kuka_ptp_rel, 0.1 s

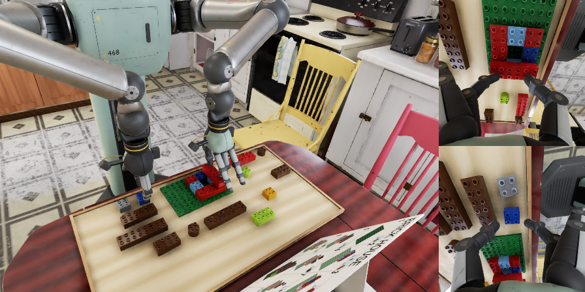R joints 108 25 -122 112 -62 6 -3, 470 -117 816, 0 0 -100, -100 6 0, 43, tips 0 -31 144, 23 100 131, 0 30 146, -23 101 131. L joints 103 23 -112 101 -72 8 168, 516 103 841, 0 1 -100, -100 -2 0, 43, tips 0 31 145, 23 -103 129, 0 -30 146, -23 -103 129. Torso joints 659. Base. Camera 1050 -279 1411, -65 47 -60, 55 83 7

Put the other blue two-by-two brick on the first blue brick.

R: GRIP(42.5)
L: PTP_REL {A1 -0.18, A2 -0.12, A3 -0.03, A4 -0.13, A5 0.09, A6 -0.14, A7 0.00}
L: GRIP(43.3)
